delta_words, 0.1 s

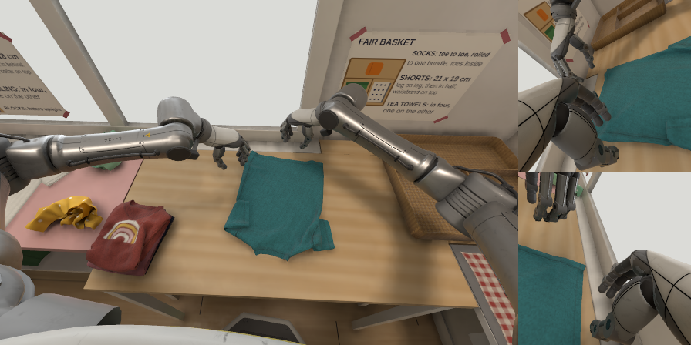R 120 544 560, -5 100 4, -80 -6 59, 43, tips 14 21 134, 25 80 135, 7 80 135, -11 81 131. L -81 539 460, 3 100 2, -91 4 -41, 40, tips 14 -23 134, 24 -79 135, 7 -79 135, -11 -79 131. Base. Head 9 52. Camera 1495, 0 79 62, 100 0 0

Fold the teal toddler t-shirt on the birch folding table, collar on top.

R left 43 down 6 away 3 ccw 7 close 1t500500500i500499500m500500500r500500500 L right 8 down 5 near 42 tipnear 1 cw 8 open 1t500500500m500499500 B500500500
